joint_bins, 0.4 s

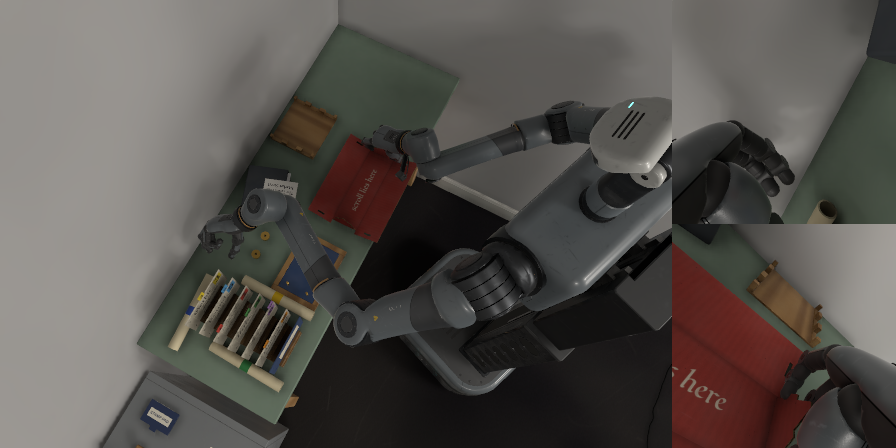R joints 27 22 -66 89 -4 -65 62, 526 6 819, 4 -11 -99, 97 23 2, 28, tips 17 17 108, 27 79 112, 6 45 63, -14 43 57. L joints 19 44 -25 76 -1 -76 36, 571 530 905, -31 54 -78, -90 -44 5, 39, tips 17 -19 124, 26 -75 125, 6 -75 124, -13 -40 67. Torso joints 757. Base. Camera 100 537 2267, 23 -19 -95, -66 -76 -1

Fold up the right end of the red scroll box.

127 129 129 130 127 129 129 91 128 123 131 128 133 134 128 128 128 128 128 128 128 128 128 129 128 128 128 104 128 128 128 128 128 128 128 128 128 128 128 128 128 128 128 128
